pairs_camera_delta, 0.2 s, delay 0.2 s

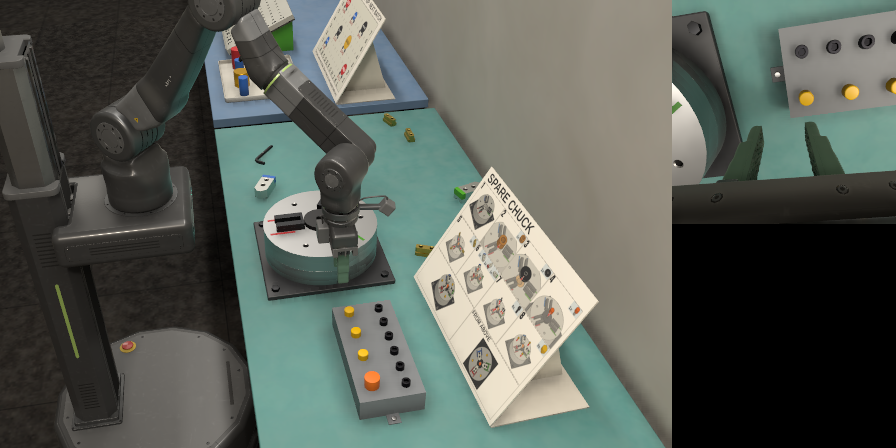R 10 87 1440, 1 81 59, 15 58 -80, 40. Base. Camera 1051, 0 -81 -59

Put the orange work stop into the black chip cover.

position x=+29 y=+69 z=-90 rotation rx=-0.3 ry=+1.4 rz=+1.1 | base forward=+0 left=+0 turn_left=+0.0
